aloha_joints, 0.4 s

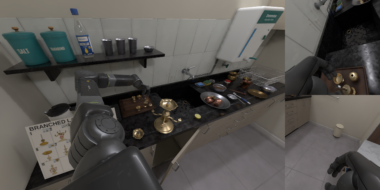R joints 87 123 -99 63 138 -69 -50, 96 -732 221, 9 32 -94, 96 -27 0, 19, tips 15 30 124, 23 64 125, 7 64 125, -10 40 66, -22 39 59. L joints 52 90 -71 86 77 -35 22, 413 608 143, 0 0 -100, -95 -30 0, 33, tips 15 -23 125, 24 -70 126, 6 -70 126, -10 -40 66, -22 -39 60. Torso joints 383. Base. Head 57 38. Camera 35 72 668, 43 66 -62, 84 -54 0
[0.905, 1.575, -1.244, 1.507, 1.351, -0.615, 0.387, 0.34, 0.015, -0.023, 0.125, 0.024, -0.070, 0.126, 0.006, -0.070, 0.126, -0.010, -0.040, 0.066, -0.022, -0.039, 0.060, 1.522, 2.149, -1.731, 1.100, 2.405, -1.200, -0.870, 0.20, 0.015, 0.030, 0.124, 0.023, 0.064, 0.125, 0.007, 0.064, 0.125, -0.010, 0.040, 0.066, -0.022, 0.039, 0.059, 0.383, 0.000, 0.000, 0.000, 0.998, 0.663]

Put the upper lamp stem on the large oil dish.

[0.834, 1.526, -1.294, 1.452, 1.324, -0.494, 0.408, 0.34, 0.015, -0.023, 0.125, 0.024, -0.070, 0.126, 0.006, -0.071, 0.126, -0.010, -0.040, 0.066, -0.021, -0.039, 0.059, 1.522, 2.149, -1.731, 1.100, 2.405, -1.201, -0.870, 0.20, 0.015, 0.030, 0.124, 0.023, 0.063, 0.125, 0.006, 0.064, 0.125, -0.010, 0.040, 0.065, -0.022, 0.039, 0.059, 0.383, 0.000, 0.000, 0.000, 0.998, 0.663]
